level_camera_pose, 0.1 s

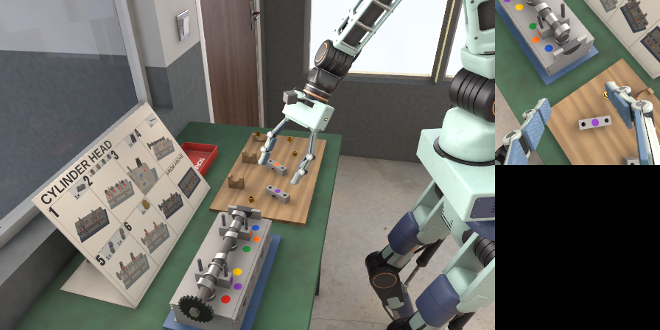R 50 539 779, -46 85 -28, -76 -20 62, 85. Base. Camera 688, -3 56 83, 100 6 0
R512635445454585472424480562085 B500500500

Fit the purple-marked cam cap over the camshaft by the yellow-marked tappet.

R515640456456582464426489567085
